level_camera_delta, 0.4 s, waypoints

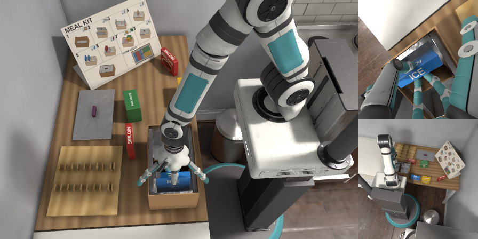R 9 946 412, 0 98 -18, -7 18 98, 24, tips 0 -22 147, 111 -36 130, 13 15 146, -12 15 146, -108 -35 133. Base. Camera 1112, 3 83 56, 100 -3 0

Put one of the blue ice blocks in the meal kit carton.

R500544499485500500485t500515493i500500500m503492497r500490496l500500500 B500500500
